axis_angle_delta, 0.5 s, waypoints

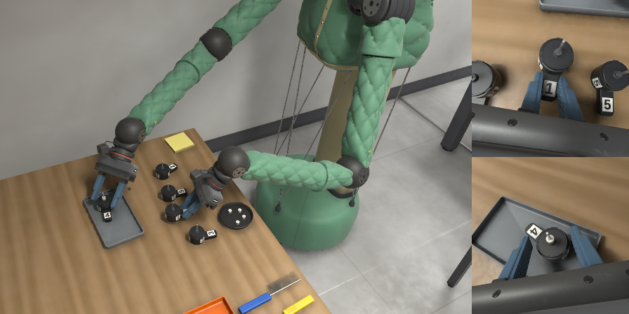R 1019 389 839, 53 56 -64, 73 -69 0, 55. L 809 490 827, 64 -4 -77, -6 -100 0, 21. Camera 1071 1335 1829, -32 -67 -66, -93 37 7

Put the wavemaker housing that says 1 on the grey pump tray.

right position: -2.6 1.2 7.2; rotation: -0.11 0.06 0.99 9.8; gripper: 1.6
left position: 2.1 5.4 5.8; rotation: 0.01 0.02 -1.00 8.7; gripper: 0.0
